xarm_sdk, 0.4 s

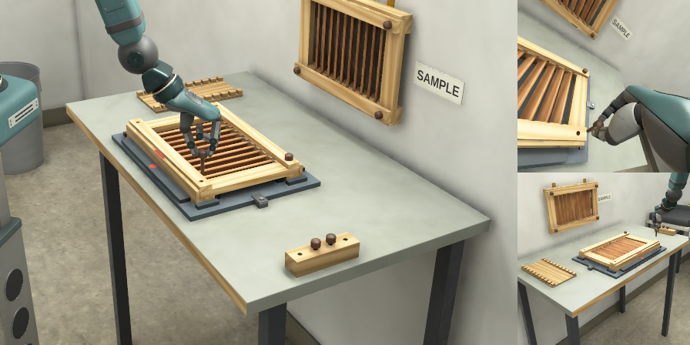R 175 -426 119, 0 -1 -100, 23 -97 1, 4, tips 15 33 124, 15 61 126, 6 44 63. Base. Camera -1109 -831 763, 87 19 -46, 23 -97 1
arm.set_servo_cartesian([174.5, -426.0, 119.0, 179.6, 0.1, 13.2])
arm.set_gripper_position(36)
arm.move_thumb(15.2, 33.4, 124.3)
arm.move_index(15.4, 60.8, 125.7)
arm.move_middle(6.4, 44.2, 63.4)
base.move(0.0, 0.0, 0.0)

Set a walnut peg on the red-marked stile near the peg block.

arm.set_servo_cartesian([182.2, -419.6, 109.4, 180.1, -0.1, 14.0])
arm.set_gripper_position(0)
arm.move_thumb(17.1, 48.4, 119.0)
arm.move_index(17.6, 45.0, 120.4)
arm.move_middle(6.3, 44.2, 63.2)
base.move(0.2, 0.0, 0.0)
